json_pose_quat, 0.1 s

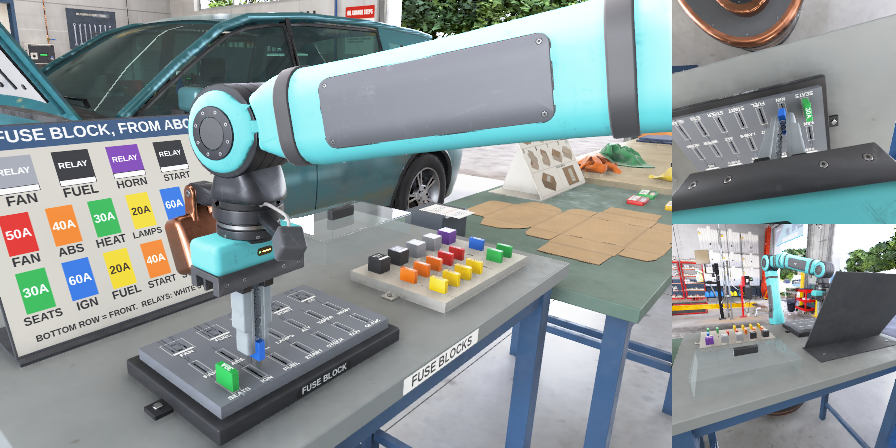R 466 4 75, 0 0 -100, 18 98 0, 8. Camera 123 389 354, 51 -81 -28, -85 -53 1
{"arm": {"position": [0.466, 0.004, 0.075], "rotation": [0.002, 0.092, 0.996, -0.001], "gripper": 0.008}}

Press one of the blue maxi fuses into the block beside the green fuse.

{"arm": {"position": [0.466, 0.004, 0.073], "rotation": [0.002, 0.092, 0.996, 0.000], "gripper": 0.000}}
